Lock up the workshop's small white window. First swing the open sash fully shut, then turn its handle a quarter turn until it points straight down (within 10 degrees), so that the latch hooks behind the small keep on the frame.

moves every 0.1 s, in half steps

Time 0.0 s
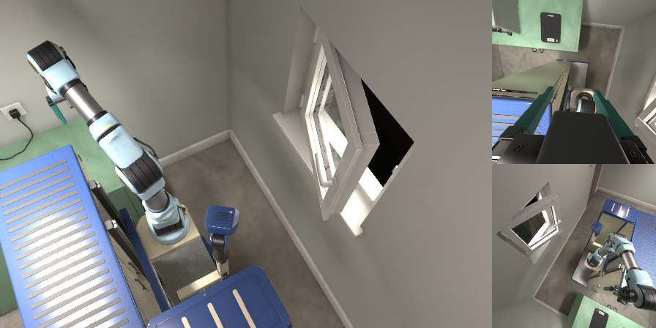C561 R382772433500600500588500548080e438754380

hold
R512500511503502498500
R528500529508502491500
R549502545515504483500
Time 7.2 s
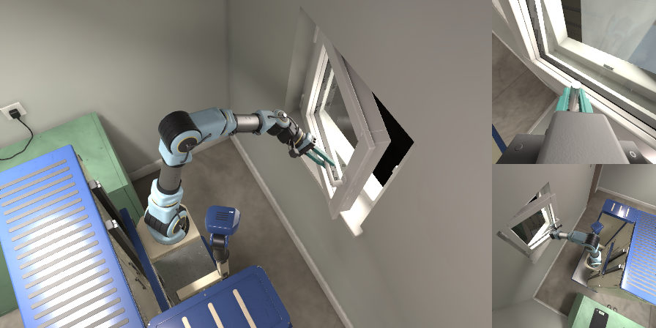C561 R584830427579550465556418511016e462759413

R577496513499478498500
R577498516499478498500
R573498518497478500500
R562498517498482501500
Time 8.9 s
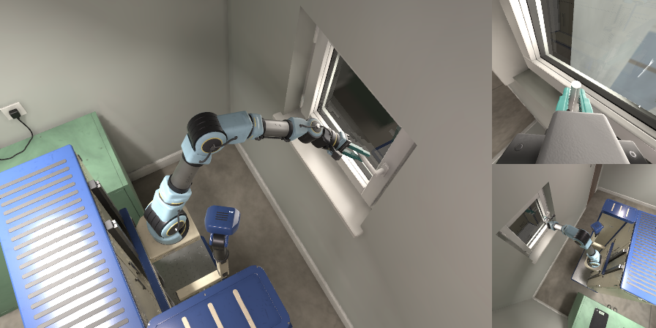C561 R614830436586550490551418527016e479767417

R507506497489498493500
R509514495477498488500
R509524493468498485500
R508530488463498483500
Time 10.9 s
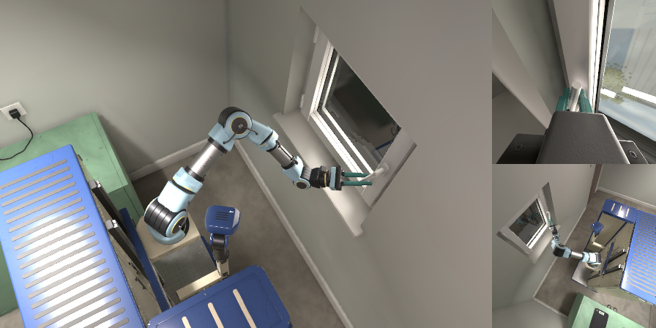C561 R622846422591462483511482598017e499813457

R516500469468502485500
R514498473472502487500
R512498477477500490500
R511498481485500494500
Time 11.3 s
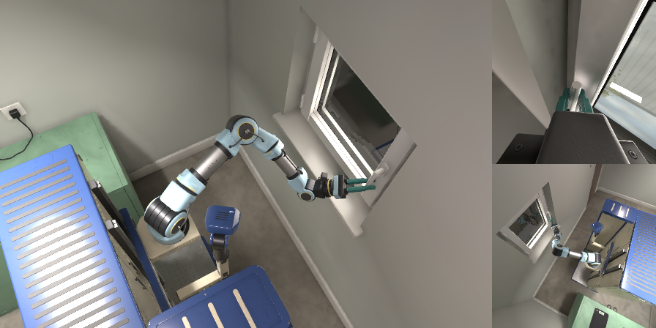C561 R624846418587451490511498599017e505824458

R509498485489502496500
R509498485490502498500
hold
hold
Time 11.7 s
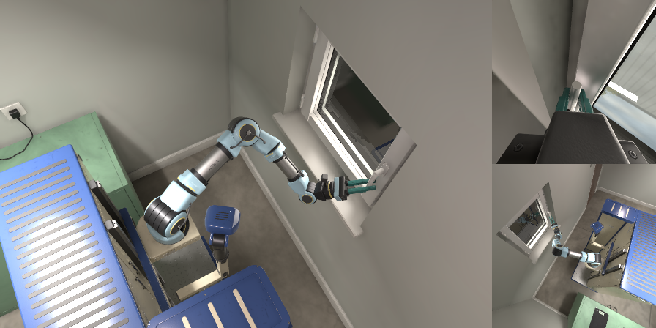C561 R624846418586449492510502599017e506826457

R503498495498502501518
R502496499500500500500
R497496502
R487498503500500500511
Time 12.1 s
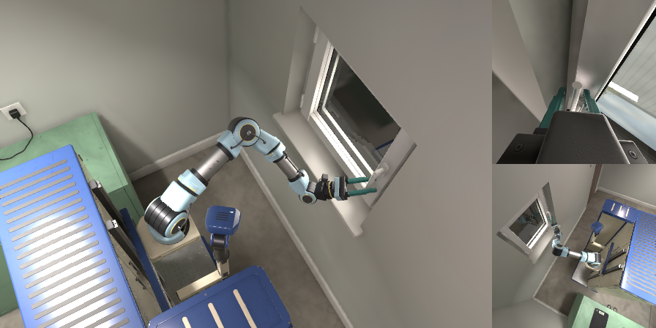C561 R624846418586449492510501599039e506826457

R471498503
R457498504500500500539
R437498504
R423498506
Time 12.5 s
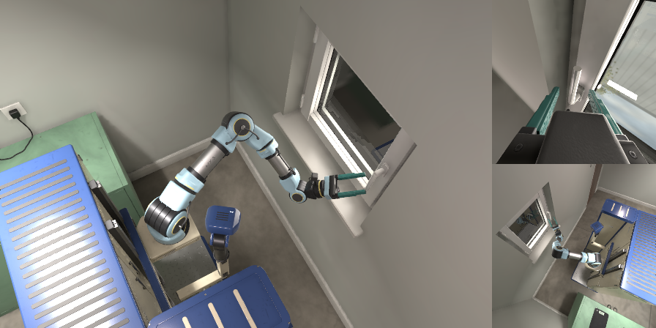C561 R615846419586449492510501599058e501823461

R421498507
R430496505
R448498503
R466498502
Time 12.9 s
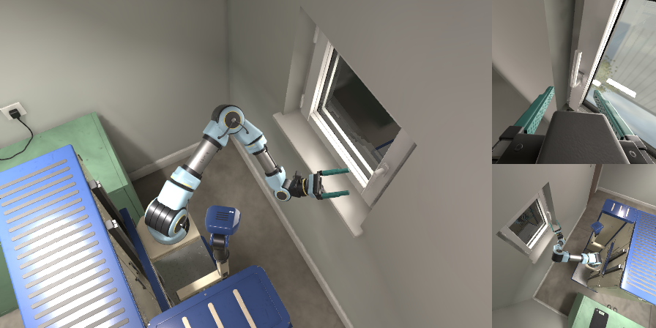C561 R600846420586450492510501599079e492819466

R483498501
R494498499
hold
hold
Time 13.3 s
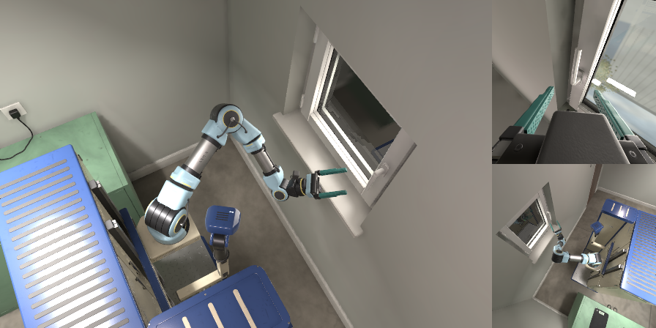C561 R599846420586449492510501599079e491819466

hold
hold
hold
hold
